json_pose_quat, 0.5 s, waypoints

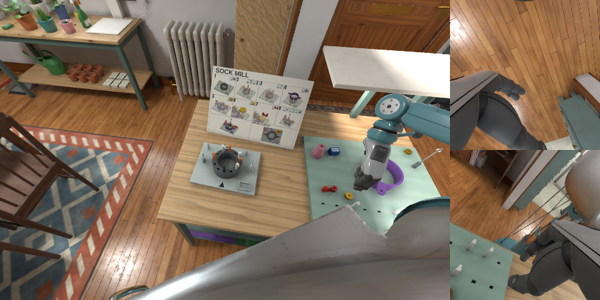R 204 -496 977, 0 0 -100, -69 72 0, 16, tips 15 25 125, 15 69 125, 6 43 74. L -258 381 718, -95 20 -25, -27 -9 96, 96, tips 15 12 123, 21 -106 124, 4 -106 125. Base. Head -21 54. Camera 96 -26 1505, 55 -21 -81, -36 -93 0
{"right": {"position": [0.204, -0.496, 0.977], "rotation": [0.002, 0.373, -0.928, 0.002], "gripper": 0.016, "thumb": [0.015, 0.025, 0.125], "index": [0.015, 0.069, 0.125], "middle": [0.006, 0.043, 0.074]}, "left": {"position": [-0.258, 0.381, 0.718], "rotation": [0.350, 0.539, -0.576, -0.504], "gripper": 0.096, "thumb": [0.015, 0.012, 0.123], "index": [0.021, -0.106, 0.124], "middle": [0.004, -0.106, 0.125]}, "base": [0.000, 0.000, 0.000], "head": [-0.364, 0.942]}

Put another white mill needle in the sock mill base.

{"right": {"position": [0.159, -0.551, 0.885], "rotation": [0.003, 0.502, -0.865, 0.003], "index": [0.015, 0.068, 0.125], "middle": [0.006, 0.044, 0.074]}}
